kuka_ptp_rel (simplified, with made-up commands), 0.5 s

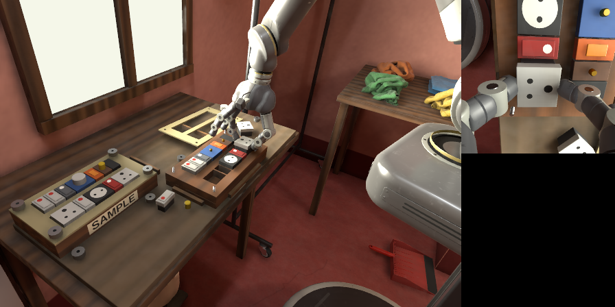R joints -15 30 -7 119 11 34 -33, 527 101 96, 3 11 -99, 96 28 6, 40, tips 0 -33 175, 30 94 176, 0 30 177, -30 95 177. Torso joints 769. Camera 4 662 566, 59 -57 -57, -66 -75 7

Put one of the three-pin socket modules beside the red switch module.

PTP_REL {A1 -4.43, A2 0.79, A3 -2.88, A4 0.42, A5 -1.97, A6 -2.33, A7 4.64}
GRIP(25.2)
